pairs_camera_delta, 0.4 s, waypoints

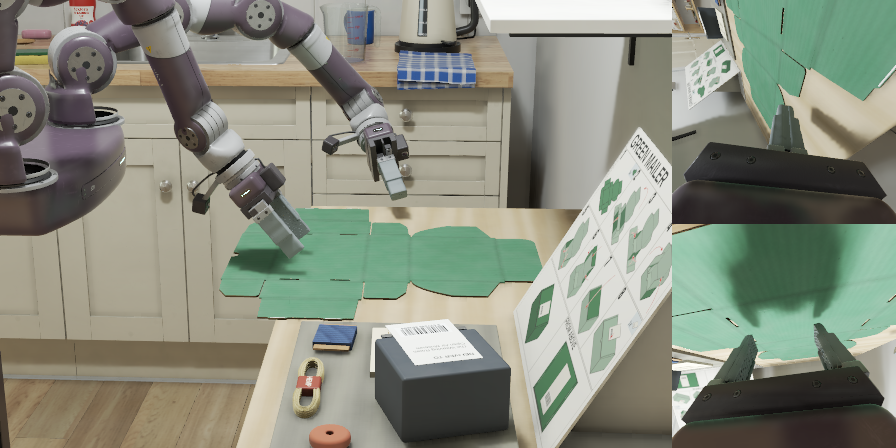R -62 22 1724, 63 76 17, 8 -28 96, 80. L 107 -57 1949, 26 74 -63, 11 62 78, 0. Base. Camera 1380, -1 -95 -30

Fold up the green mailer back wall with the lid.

R: position x=-40 y=-8 z=+70 rotation rx=+1.3 ry=-2.5 rz=+5.7 | L: position x=+7 y=+7 z=+2 rotation rx=-11.1 ry=+1.9 rz=+7.6 | base forward=+0 left=+0 turn_left=+0.0
